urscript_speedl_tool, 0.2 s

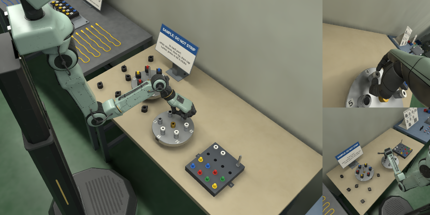R 112 1369 1133, 2 100 0, 96 -2 -29, 15, tips 22 32 129, 24 77 130, 8 53 77, -13 51 67. Base. Camera 2328, 0 75 66, 100 0 0

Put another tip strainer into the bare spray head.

speedl(in_tool([0.000, 0.000, -0.002, 0.00, 0.00, 0.00]), a=5)
rq_move(224)
set_thumb([0.002, 0.006, -0.005])
set_index([0.001, 0.013, 0.000])
set_middle([0.000, -0.002, 0.033])
set_ring([0.000, -0.010, 0.030])
set_base([0.000, 0.000, 0.00])
